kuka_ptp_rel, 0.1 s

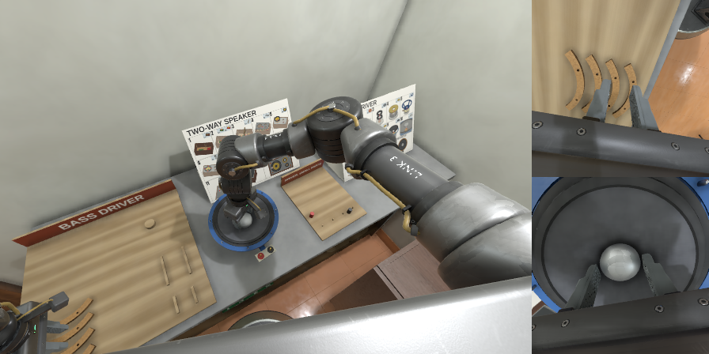R joints 79 -5 -112 77 -67 -6 122, 475 11 100, 0 0 -100, -78 62 0, 59. L joints 78 87 -122 135 -57 -30 59, 213 457 132, 0 1 -100, -94 -34 0, 27. Torso joints 875. Base. Camera 124 -11 763, 61 -9 -79, -15 -99 0

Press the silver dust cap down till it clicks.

R: PTP_REL {A1 0.47, A2 0.06, A3 0.46, A4 0.68, A5 -0.55, A6 0.13, A7 0.54}
